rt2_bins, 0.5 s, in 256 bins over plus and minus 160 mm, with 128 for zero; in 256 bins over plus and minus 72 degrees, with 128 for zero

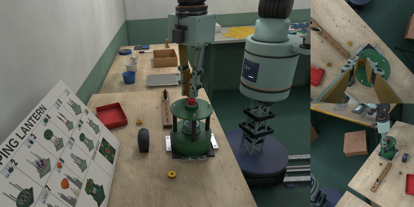R 736 396 189, 0 0 -100, -31 95 0, 23. Base. Camera 1049 998 525, -26 -83 -49, -94 33 -6

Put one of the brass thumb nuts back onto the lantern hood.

0 128 128 121 128 128 128 224 128 128 128
